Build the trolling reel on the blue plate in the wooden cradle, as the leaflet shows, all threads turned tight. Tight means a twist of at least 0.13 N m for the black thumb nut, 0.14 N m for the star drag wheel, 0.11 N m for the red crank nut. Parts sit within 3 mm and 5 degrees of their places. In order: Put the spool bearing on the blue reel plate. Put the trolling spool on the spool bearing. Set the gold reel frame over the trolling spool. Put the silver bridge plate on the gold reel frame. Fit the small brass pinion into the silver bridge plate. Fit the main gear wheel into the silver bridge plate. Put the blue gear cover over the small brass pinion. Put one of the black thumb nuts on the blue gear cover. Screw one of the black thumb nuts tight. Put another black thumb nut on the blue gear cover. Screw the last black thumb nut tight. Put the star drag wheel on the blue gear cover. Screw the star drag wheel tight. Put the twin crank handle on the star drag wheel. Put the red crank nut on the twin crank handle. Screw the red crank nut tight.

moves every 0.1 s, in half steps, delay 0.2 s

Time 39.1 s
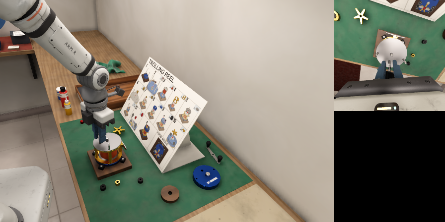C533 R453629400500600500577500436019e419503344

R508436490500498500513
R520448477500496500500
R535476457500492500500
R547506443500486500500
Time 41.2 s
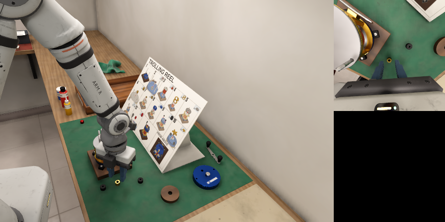C533 R470651377500600500594500465032e438510349

R500530500500498500491
R499518497
R500508500500500500500
hold
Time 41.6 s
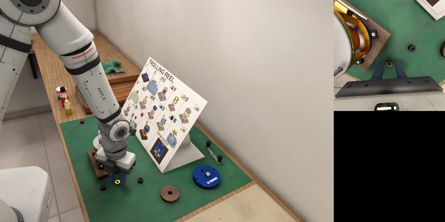C533 R470658378500600500594500466029e443514354

R500500500
hold
R500500500500500500477
hold
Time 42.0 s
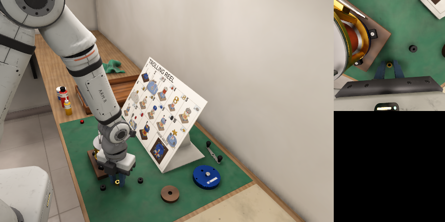C533 R470659378500600500594500466023e443514354

hold
hold
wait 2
R500480500
R500456500500504500500
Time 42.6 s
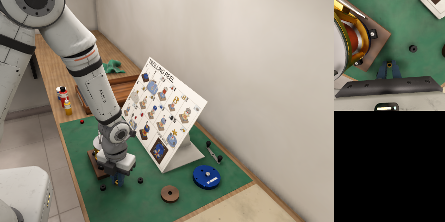C533 R470659378500600500594500466013e443514354

R500422504500512500500
R500400513500520500500
R498390529500532500500
R496394541500540500500
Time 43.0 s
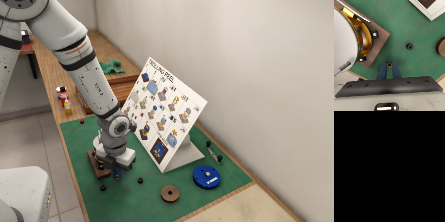C533 R470651378500600500593500462013e438510349

R492410557499544502500
R486428568499542502500
R474454572500536500500
R462476570500528500500
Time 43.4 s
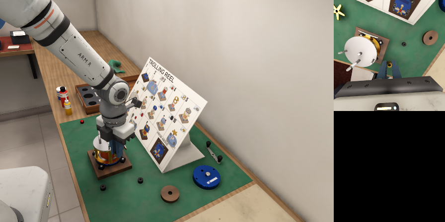C533 R469629386500600500580500440013e424503340

R453502557502520501500
R454522543502512501500
R466530525502506501500
R482526513
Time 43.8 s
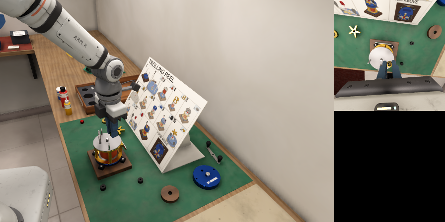C533 R463624399500600499566499425013e421503343

R494516503500502500500
hold
hold
hold
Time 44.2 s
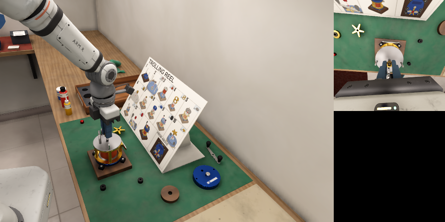C533 R458629403500600500563500423013e422505347

hold
R501504498
R499510497
R498512499
R499510502
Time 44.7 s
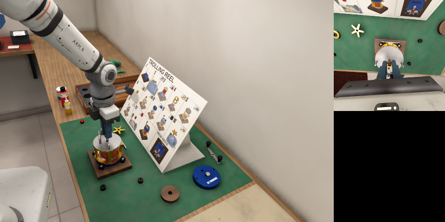C533 R458629403500600500563500423013e422505348

R502510501
R500512500
R500514500
R500512500
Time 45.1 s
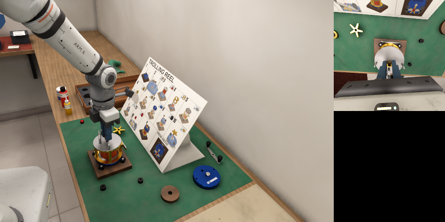C533 R458632403500600500563500423013e423505349

R500510500
R500506500
hold
R500502500
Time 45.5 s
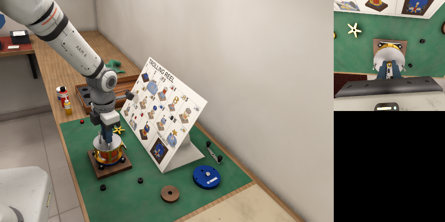C533 R458634403500600500563500423013e424506351

hold
hold
R500502500500500500510
R500502500500500500509
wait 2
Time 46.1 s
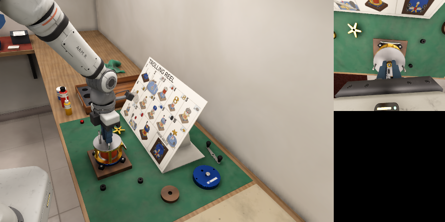C533 R458634403500600500563500423015e424506351

R499488497
R501472498
R499454502
R499444506
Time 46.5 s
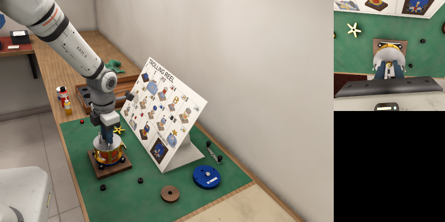C533 R458634403500600500563500423022e424506350

R495442522500500500527
R488446543
R481460569
R475478591
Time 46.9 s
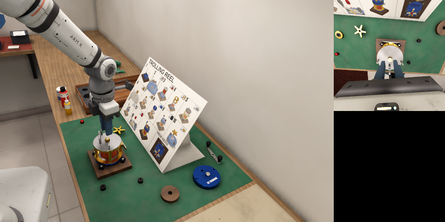C533 R457624404500600500563500423022e420504345

R471498603
R469516606
R469532606
R470544605502498501500
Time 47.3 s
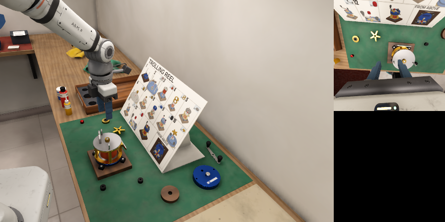C533 R453618421500600499563499423049e420506353

R471556603
R472564597
R474572590
R476578582
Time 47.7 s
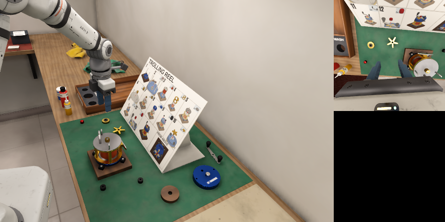C533 R447626442500600499564500423049e422515370

R481578567
R488574548
R492560527
R495542513
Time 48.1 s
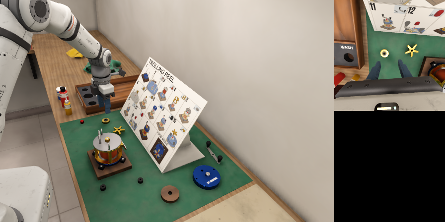C533 R442641459500600499564500423049e422527387

R500524504
hold
hold
hold
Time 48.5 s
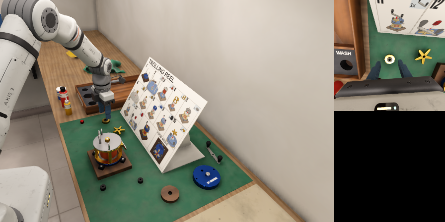C533 R441651463500600500564500423049e423534393

hold
hold
R500516500
R499532497
R499538497
